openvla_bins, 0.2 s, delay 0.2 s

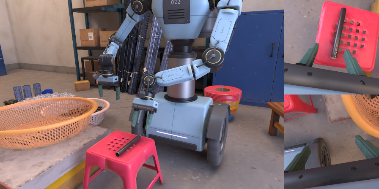R -190 11 1221, 3 96 29, -87 -12 47, 110. L -8 143 967, -23 96 -15, -86 -13 50, 62. Camera 759, -3 -96 -29

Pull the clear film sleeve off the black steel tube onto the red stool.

128 128 128 128 128 128 255 127 130 129 127 128 127 137
